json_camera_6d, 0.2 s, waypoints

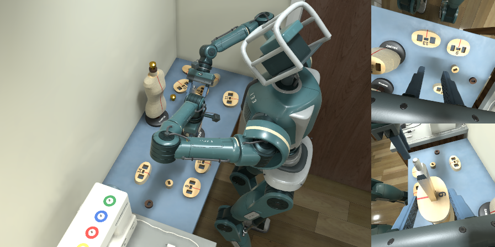R 39 -107 1772, -27 96 6, -93 -28 22, 58. L 33 53 1668, 0 63 78, -34 73 -59, 33. Base. Camera 1567, 0 -63 -78
{"right": {"position": [0.039, -0.107, 1.772], "rotation": [-0.231, -0.008, -0.973, -0.933, -0.280, 0.224], "gripper": 0.058}, "left": {"position": [0.033, 0.053, 1.668], "rotation": [0.939, 0.267, -0.216, -0.344, 0.731, -0.589], "gripper": 0.033}, "base": [0.000, 0.000, 0.000]}

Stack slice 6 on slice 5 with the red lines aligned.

{"right": {"position": [0.038, -0.076, 1.807], "rotation": [-0.238, 0.019, -0.971, -0.933, -0.281, 0.223], "gripper": 0.055}, "left": {"position": [0.033, 0.054, 1.668], "rotation": [0.939, 0.267, -0.216, -0.344, 0.731, -0.589], "gripper": 0.033}, "base": [0.000, 0.000, 0.000]}
